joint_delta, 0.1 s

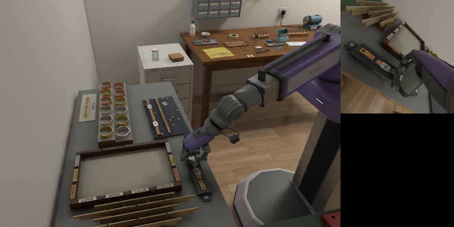R joints -22 77 46 -17 -43 27, 639 210 17, 0 0 -100, 100 5 0, 0, tips 17 34 104, 19 61 104, 7 33 77, -8 30 70, -18 31 63. Torso joints 683. Base. Camera 808 822 652, -12 -82 -56, -99 15 -1

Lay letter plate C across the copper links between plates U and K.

R500497501499503501501t500501499i501496498m500500500r500500499l501500501 B500500500
